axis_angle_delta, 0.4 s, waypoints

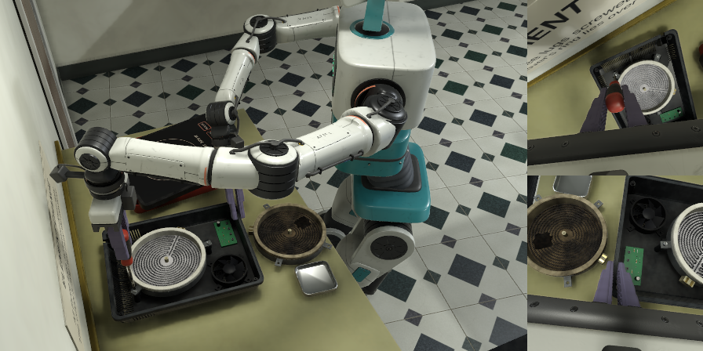R 358 228 56, -21 45 -87, 91 42 1, 8. L 549 487 204, 0 0 -100, 16 -99 0, 27. Base. Camera 183 1137 1035, 9 -73 -68, -99 -12 0

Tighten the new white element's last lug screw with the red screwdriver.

right position: 0.0 0.0 0.0; rotation: -0.14 0.36 0.92 0.4; gripper: 0.6
left position: 0.0 0.0 0.0; rotation: 0.00 0.00 1.00 10.0; gripper: 0.0
base: 0.0 0.0 0.0
